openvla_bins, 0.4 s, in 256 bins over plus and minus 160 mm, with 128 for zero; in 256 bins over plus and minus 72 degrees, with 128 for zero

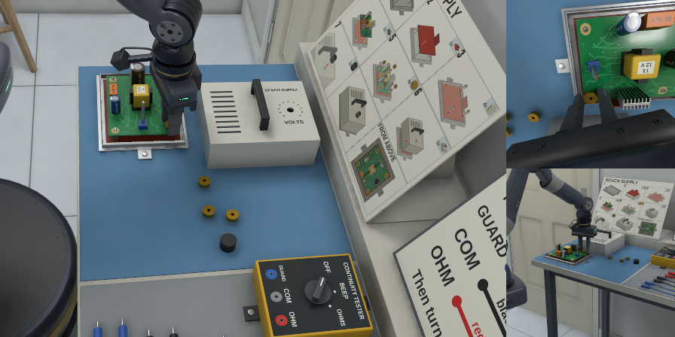R -144 -82 1185, -13 66 75, -38 -73 57, 25. Base. Camera 886, 13 -65 -74

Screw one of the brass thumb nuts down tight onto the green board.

128 128 128 129 125 124 1 128 128 128
